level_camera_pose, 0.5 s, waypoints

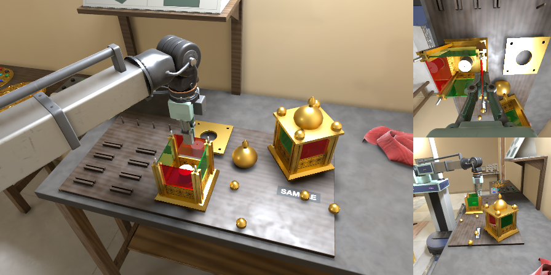R -74 507 562, 0 100 0, 29 0 96, 2. Camera 659, -4 67 74, 100 6 0
R482627390500600500529500596002

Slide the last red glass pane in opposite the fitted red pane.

R482630390500600500529500596012
